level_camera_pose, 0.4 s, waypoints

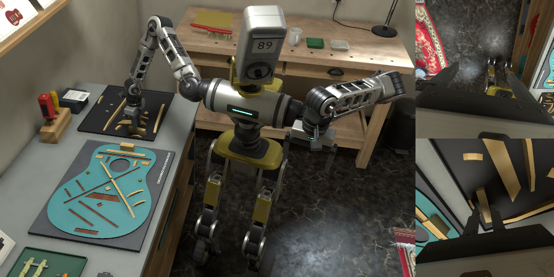R -301 1125 1454, 0 100 -1, 36 1 93, 25. L 300 756 822, 0 100 0, -92 0 39, 110. Base. Camera 1181, 2 64 77, 100 -3 0
R425781614500600499536501593025 L575689455500600500408500539110 B500500500

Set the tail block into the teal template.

R425788614500600500533500594025
